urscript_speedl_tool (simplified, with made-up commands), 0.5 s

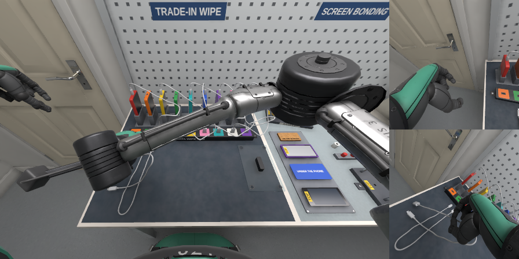R -182 357 203, -4 100 6, -36 -7 93, 0, tips 18 38 107, 20 52 108, 7 44 65, -10 42 57, -22 41 52. L -408 236 315, 23 96 16, 57 0 -82, 26, tips 15 -18 124, 15 -75 126, 6 -43 74, -10 -40 66, -21 -39 60. Base. Head 0 43. Camera 491, 0 74 67, 100 0 0

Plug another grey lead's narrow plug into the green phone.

right: speedl(in_tool([0.041, 0.068, -0.185, -0.18, 0.02, -0.16]), a=5)
right: rq_move(255)
right: set_thumb([0.000, 0.000, 0.000])
right: set_index([0.000, 0.000, 0.000])
right: set_middle([0.000, 0.000, 0.000])
right: set_ring([0.000, 0.000, 0.000])
right: set_little([0.000, 0.000, 0.000])
left: speedl(in_tool([0.000, 0.000, 0.000, 0.00, 0.00, 0.00]), a=5)
left: rq_move(186)
left: set_thumb([0.000, 0.000, 0.000])
left: set_index([0.000, 0.000, 0.000])
left: set_middle([0.000, 0.000, 0.000])
left: set_ring([0.000, 0.000, 0.000])
left: set_little([0.000, 0.000, 0.000])
set_base([0.000, 0.000, 0.000])
set_head([0.00, 0.00])
